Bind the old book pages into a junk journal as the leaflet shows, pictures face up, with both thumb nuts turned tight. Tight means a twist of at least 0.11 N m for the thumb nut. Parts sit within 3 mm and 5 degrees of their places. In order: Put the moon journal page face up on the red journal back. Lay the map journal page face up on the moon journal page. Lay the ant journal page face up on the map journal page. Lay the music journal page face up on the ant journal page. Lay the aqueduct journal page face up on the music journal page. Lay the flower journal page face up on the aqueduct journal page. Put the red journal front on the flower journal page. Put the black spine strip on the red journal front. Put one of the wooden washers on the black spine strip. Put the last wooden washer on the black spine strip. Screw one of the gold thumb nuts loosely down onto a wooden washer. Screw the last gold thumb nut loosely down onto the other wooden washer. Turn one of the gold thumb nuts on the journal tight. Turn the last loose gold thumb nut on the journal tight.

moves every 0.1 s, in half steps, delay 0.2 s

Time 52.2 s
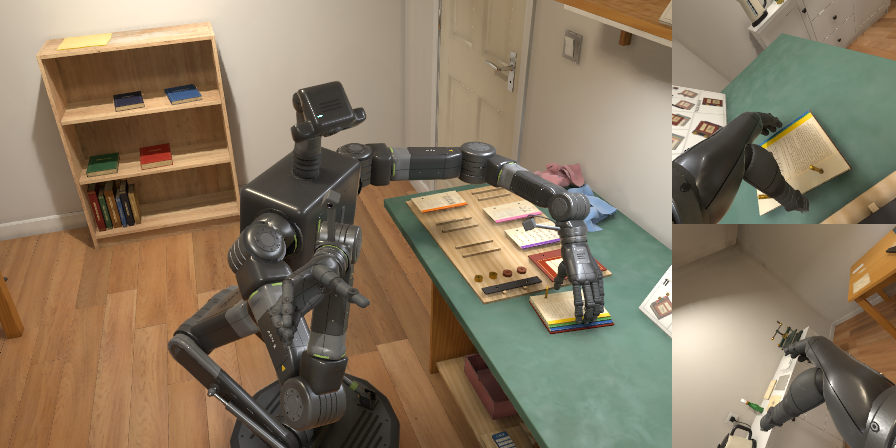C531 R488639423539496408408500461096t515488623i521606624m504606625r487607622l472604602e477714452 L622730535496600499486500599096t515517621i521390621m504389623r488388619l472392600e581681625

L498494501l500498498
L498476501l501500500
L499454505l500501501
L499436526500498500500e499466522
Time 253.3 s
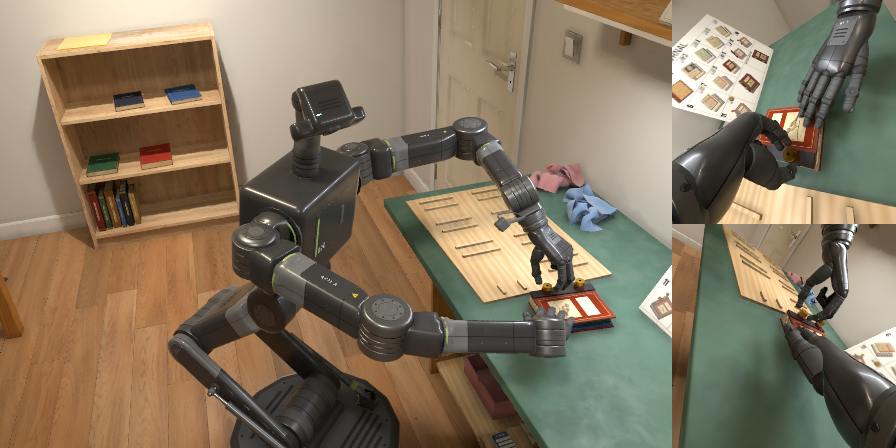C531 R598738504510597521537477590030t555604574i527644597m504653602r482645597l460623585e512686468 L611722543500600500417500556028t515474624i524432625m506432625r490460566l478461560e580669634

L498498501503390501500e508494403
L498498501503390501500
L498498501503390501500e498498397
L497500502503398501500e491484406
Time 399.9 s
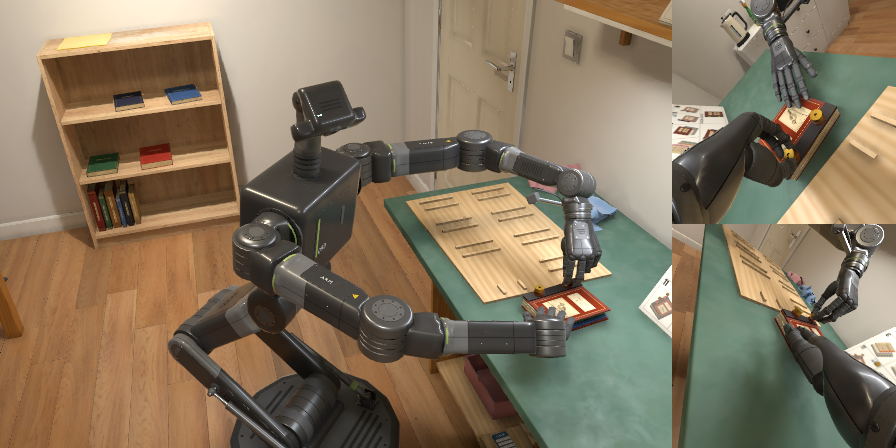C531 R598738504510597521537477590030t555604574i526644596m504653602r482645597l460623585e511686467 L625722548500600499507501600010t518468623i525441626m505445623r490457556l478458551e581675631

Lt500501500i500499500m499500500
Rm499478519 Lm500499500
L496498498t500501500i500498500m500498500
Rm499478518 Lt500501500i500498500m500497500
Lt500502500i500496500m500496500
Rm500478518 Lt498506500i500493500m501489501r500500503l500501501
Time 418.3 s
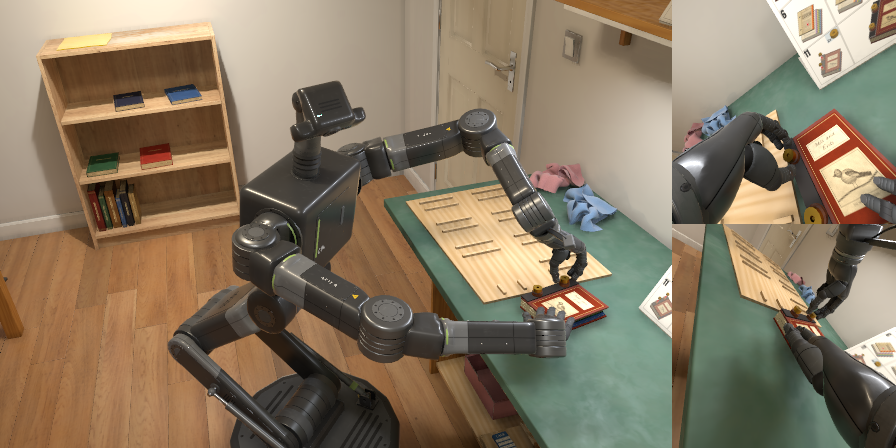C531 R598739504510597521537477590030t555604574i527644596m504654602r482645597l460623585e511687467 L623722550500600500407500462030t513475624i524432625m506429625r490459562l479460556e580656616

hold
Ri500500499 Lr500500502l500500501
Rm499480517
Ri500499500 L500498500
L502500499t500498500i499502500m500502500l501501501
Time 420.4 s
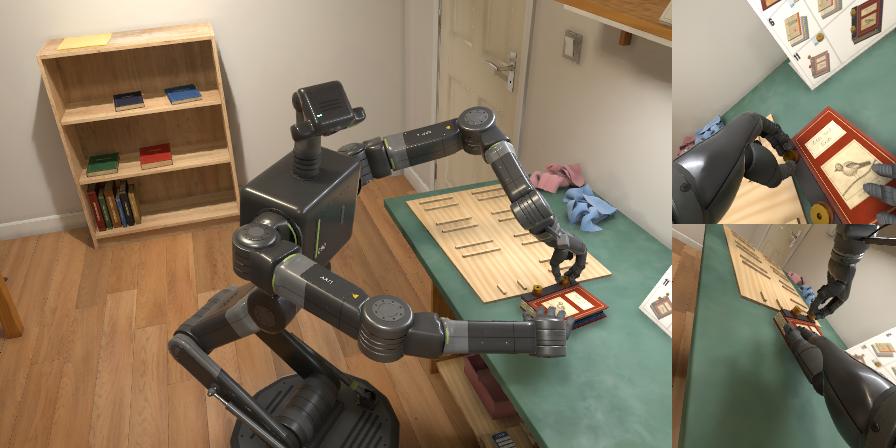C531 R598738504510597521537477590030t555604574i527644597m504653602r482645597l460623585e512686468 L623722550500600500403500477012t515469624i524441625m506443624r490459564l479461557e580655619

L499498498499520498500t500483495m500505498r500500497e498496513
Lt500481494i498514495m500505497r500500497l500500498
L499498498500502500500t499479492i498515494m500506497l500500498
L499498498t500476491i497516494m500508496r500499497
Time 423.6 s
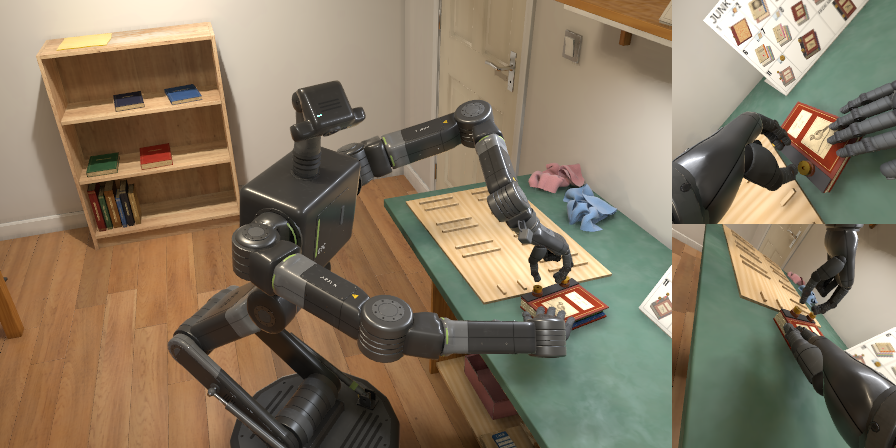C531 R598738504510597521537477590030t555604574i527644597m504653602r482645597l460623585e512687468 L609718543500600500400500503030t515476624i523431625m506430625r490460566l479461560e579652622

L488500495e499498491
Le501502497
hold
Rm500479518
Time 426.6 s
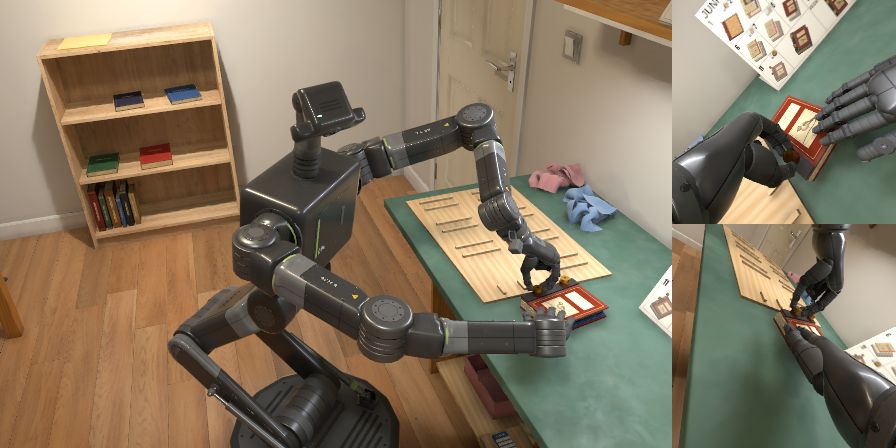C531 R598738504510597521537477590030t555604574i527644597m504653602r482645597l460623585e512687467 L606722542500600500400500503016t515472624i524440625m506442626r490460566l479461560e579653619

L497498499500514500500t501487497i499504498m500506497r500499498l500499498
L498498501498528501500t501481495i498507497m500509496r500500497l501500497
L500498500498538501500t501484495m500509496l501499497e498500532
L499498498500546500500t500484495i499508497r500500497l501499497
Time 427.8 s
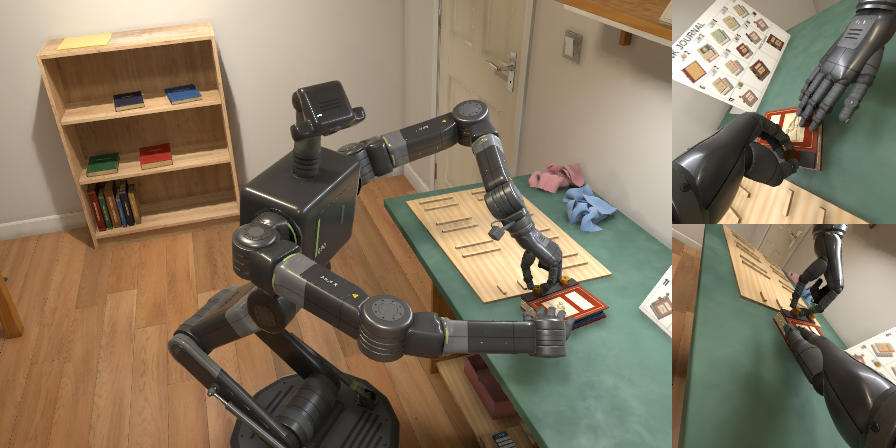C531 R598738504510597521537477590030t555604574i527644597m504653602r482645597l460623585e511687468 L606722542500600500415500552011t521469624i524441625m506446625r490459558l479459553e578656632

Ri500501499
Lt491478491i498512495r499499499l500499499
Ri500499500 Lt495483495i499509497m500506497r500499499
Lt499494499i500503499m500502499r500499500l501500500
Lt508502501i500499500m500498501r500501501l500501501
Lt507502500i499499500m500497500
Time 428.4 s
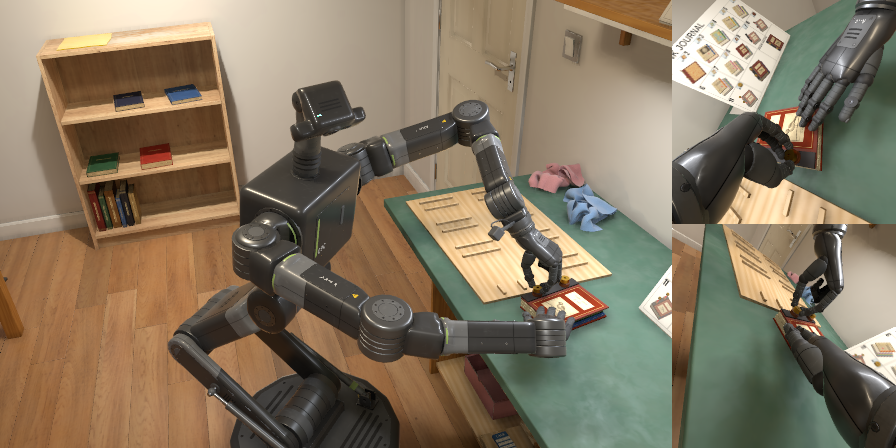C531 R598738504510597521537477590030t555604574i527644596m504653602r482645597l460623585e511687468 L606723542500600500415500553009t512468623i524441625m505448624r490458556l478458551e578656632

Lt506502500i499498500m500497500
L496498498t503502500i500498500m500497500
Lt501505500i500494500m500492500r500500501l501500501
Lt498506500i500493500m500487500r500500503l501501504
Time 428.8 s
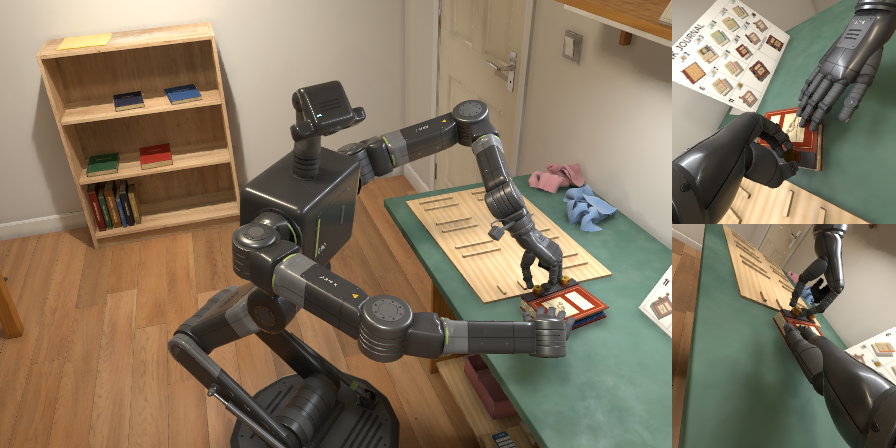C531 R598739504510597521537477590029t555604574i527643596m504653602r482645597l460623585e511687468 L606722542500600500415500553016t519472624i523439625m505444625r490459557l478459552e578656632

Lt496503500m501488500l501501503
Lt496499500m501494501r500500506l500501502
Rm500478518 Ll501502503
Lt498498500r500500504
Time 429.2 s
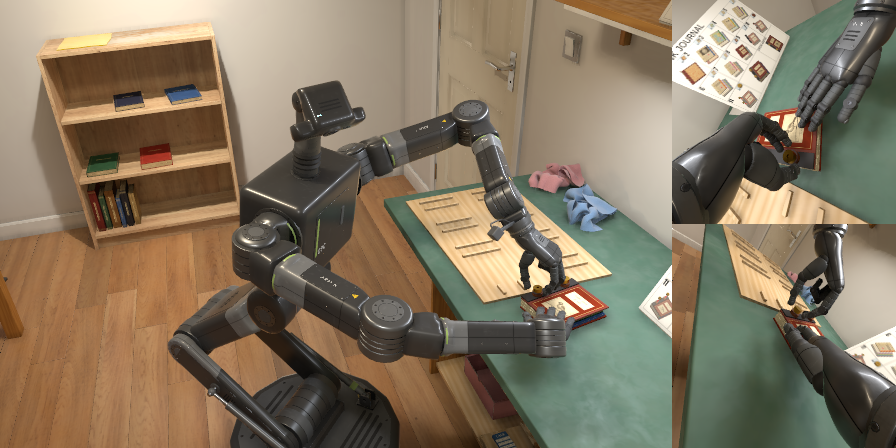C531 R598739504510597521537477590030t555604574i527643596m504654602r482645597l460623585e511687468 L605722541500600500415500553031t518477624i523432625m505431625r490459560l479460555e578656632

Lm500501500r500500502l501501503
Lr500500502
hold
Ll500499501
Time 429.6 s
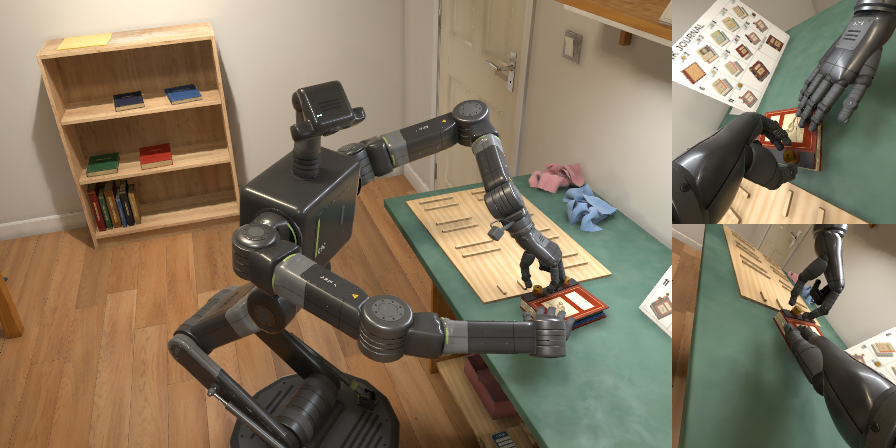C531 R598739504510597521537477590029t555604574i527643596m504653602r482645597l460623585e512686468 L605722541500600500415500553028t515475624i523432625m506431625r490460566l479462558e578656632

R494512497 L499486498
R494498497 L499464498
R494484497m500479518 L495438503t500502500i500498500m500498500e492470510
R495474496m500479517 L487416514e483458519
R495468496m500484513 L471410529t500505500i500495500m500495500e479460535
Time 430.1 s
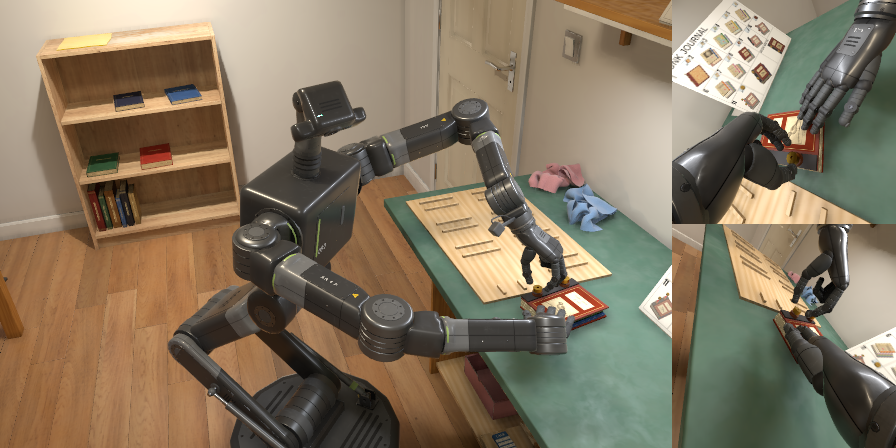C531 R598737504509598520537478590028t555604574i527643596m504650605r482645597l460623585e511686467 L606718541500600500415500553028t515475624i523432625m506431625r490460566l479461559e578654632

R494466497m500490508 L454422548t500509500i500491500m500491500e476472554
R493462492m500497503 L443434561501500502500t500505500i500496500m500496500e472478563
R491462484m500505497 L441442565t500508500i500493500m500493500
R482468469m500515487 L446450557t500503500i500498500m500498500
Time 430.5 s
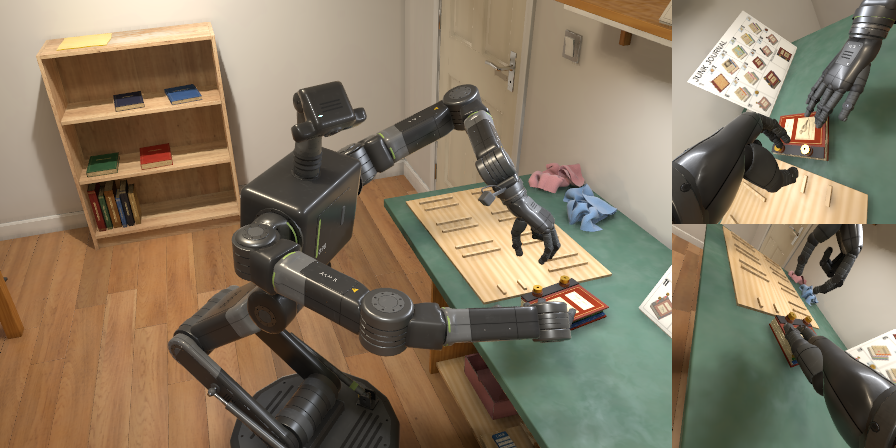C531 R597731503507598517538482591020t555604574i527643596m504635619r482645597l460623585e512681467 L599702548501600500415501552042t515481624i523425625m506424626r490460566l479461559e574647639

R472478444m500516485 L457464546t500507500i500492500m500492500
R467482424m500512488e473488470 L472478528t500511500i500489500m500489500
R463484417e470488469 Lt500511500i500489500m500489500
R465484425e473492474 L496496500
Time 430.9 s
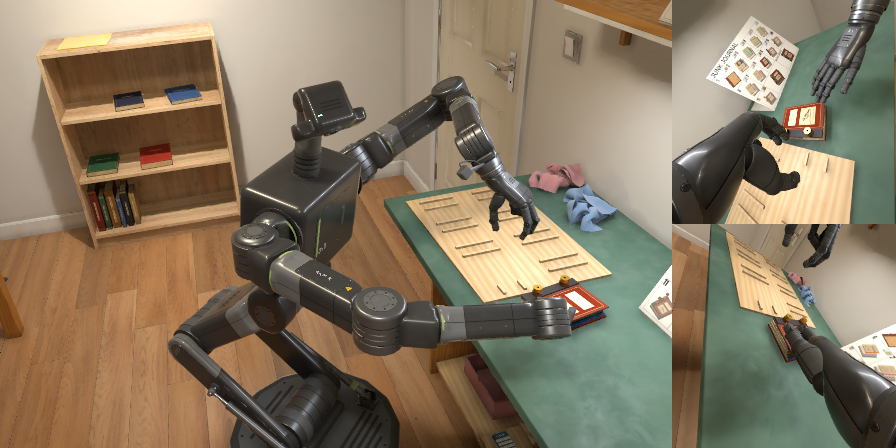C531 R594725495507599516538483591028t555604574i527643596m504650606r482645597l460623585e509678463 L589693559500600500415500552054t515487624i523419626m506418626r490460566l479461559e568645651

R472488440e480496482
R482492464e490498492
R491496484
hold
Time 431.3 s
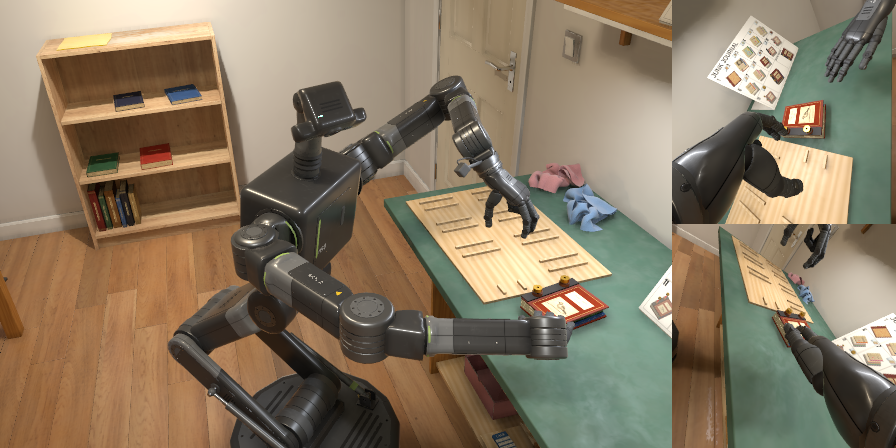C531 R588723481507598516538482591029t555604574i527643596m504653603r482645597l460623585e503676457 L589692560500600500415500552073t515497624i524410626m506409626r490460566l479461559e567645652

L498500501
hold
hold
hold
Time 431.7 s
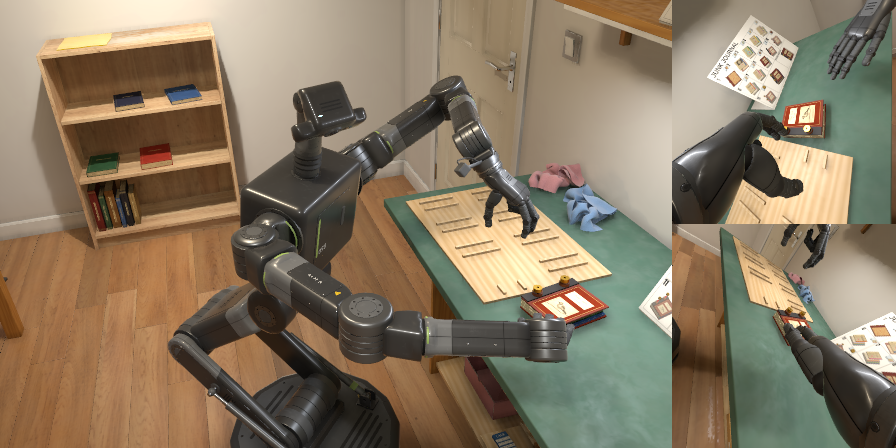C531 R588722480506598516538483591029t555604574i527643596m504653603r482645597l460623585e502676456 L589692560500600500415500552073t515497624i524410625m506409626r490460566l479461559e567645652

hold
hold
hold
hold
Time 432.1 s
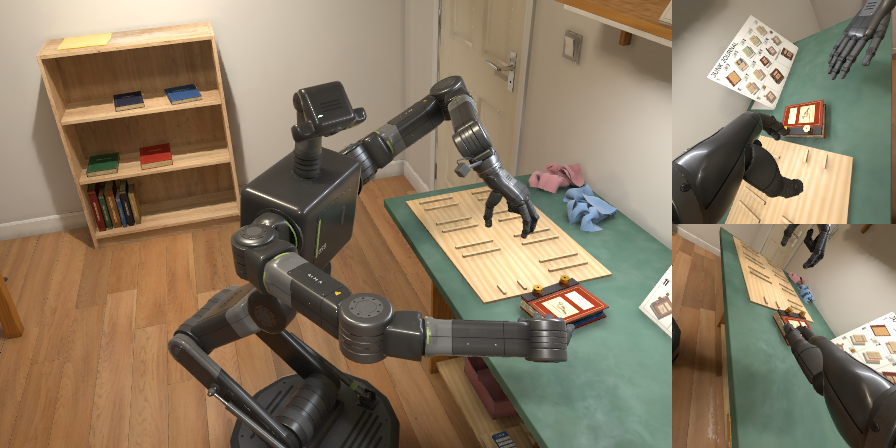C531 R588722480506598516538483591029t555604574i527643596m504653603r482645597l460623585e502676456 L589692560500600500415500552073t515497624i524410625m506409626r490460566l479461559e567645652

hold
hold
hold
hold
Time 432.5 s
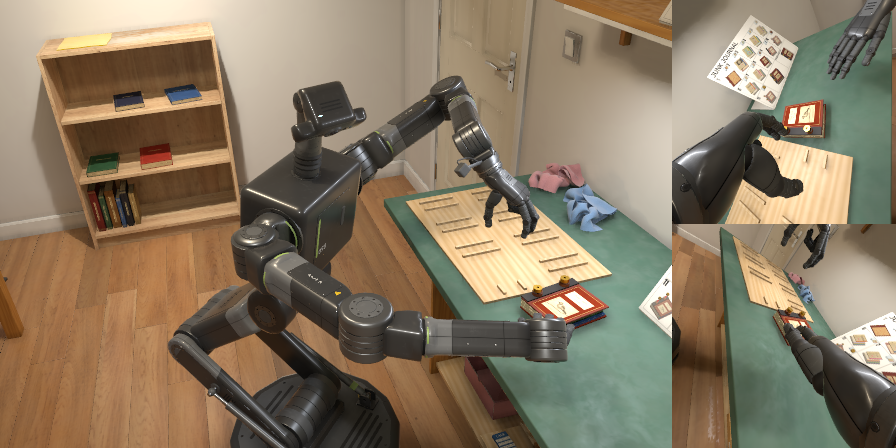C531 R588722480506598516538483591029t555604574i527643596m504653603r482645597l460623585e502676456 L589692560500600500415500552073t515497624i524410625m506409626r490460566l479461559e567645652

done
